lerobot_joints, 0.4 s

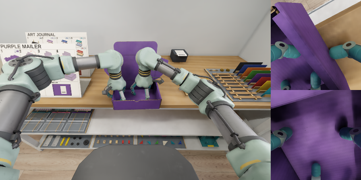R joints 77 12 -67 77 122 -135 -27, 559 -45 17, 0 1 -100, -73 68 1, 84, tips 0 -51 147, 43 26 146, -43 25 147. L joints 94 23 -98 88 125 -102 8, 538 95 17, 0 0 -100, -3 100 0, 48, tips 0 31 133, 28 -17 134, -28 -16 133. Torso joints 232. Base. Head 0 43. Camera 108 0 474, 73 0 -68, 0 -100 0
{"right_j1.pos": 76.8, "right_j2.pos": 11.9, "right_j3.pos": -66.7, "right_j4.pos": 77.1, "right_j5.pos": 122.4, "right_j6.pos": -134.6, "right_j7.pos": -26.8, "right_grip.pos": 59, "right_thumb_x.pos": 0.0, "right_thumb_y.pos": -50.7, "right_thumb_z.pos": 146.6, "right_index_x.pos": 43.4, "right_index_y.pos": 25.7, "right_index_z.pos": 146.5, "right_middle_x.pos": -42.7, "right_middle_y.pos": 25.0, "right_middle_z.pos": 146.8, "left_j1.pos": 94.4, "left_j2.pos": 23.0, "left_j3.pos": -97.5, "left_j4.pos": 88.0, "left_j5.pos": 125.4, "left_j6.pos": -101.5, "left_j7.pos": 7.6, "left_grip.pos": 34, "left_thumb_x.pos": 0.0, "left_thumb_y.pos": 31.2, "left_thumb_z.pos": 132.5, "left_index_x.pos": 28.4, "left_index_y.pos": -16.7, "left_index_z.pos": 133.8, "left_middle_x.pos": -27.6, "left_middle_y.pos": -16.2, "left_middle_z.pos": 133.1, "t1.pos": 232.3, "forward.pos": 0.0, "left.pos": 0.0, "turn_left.pos": 0.0, "pan.pos": -0.1, "tilt.pos": 42.6}

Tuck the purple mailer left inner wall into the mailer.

{"right_j1.pos": 76.0, "right_j2.pos": 11.8, "right_j3.pos": -67.1, "right_j4.pos": 77.2, "right_j5.pos": 121.3, "right_j6.pos": -134.4, "right_j7.pos": -26.6, "right_grip.pos": 57, "right_thumb_x.pos": 0.0, "right_thumb_y.pos": -50.8, "right_thumb_z.pos": 146.6, "right_index_x.pos": 39.7, "right_index_y.pos": 29.4, "right_index_z.pos": 146.7, "right_middle_x.pos": -39.7, "right_middle_y.pos": 23.9, "right_middle_z.pos": 146.8, "left_j1.pos": 94.7, "left_j2.pos": 23.2, "left_j3.pos": -98.1, "left_j4.pos": 87.9, "left_j5.pos": 125.6, "left_j6.pos": -102.3, "left_j7.pos": 7.7, "left_grip.pos": 6, "left_thumb_x.pos": 0.0, "left_thumb_y.pos": 16.7, "left_thumb_z.pos": 126.3, "left_index_x.pos": 8.5, "left_index_y.pos": -4.4, "left_index_z.pos": 123.0, "left_middle_x.pos": -7.9, "left_middle_y.pos": -5.0, "left_middle_z.pos": 122.4, "t1.pos": 231.9, "forward.pos": 0.0, "left.pos": -0.1, "turn_left.pos": 0.0, "pan.pos": -0.1, "tilt.pos": 42.6}
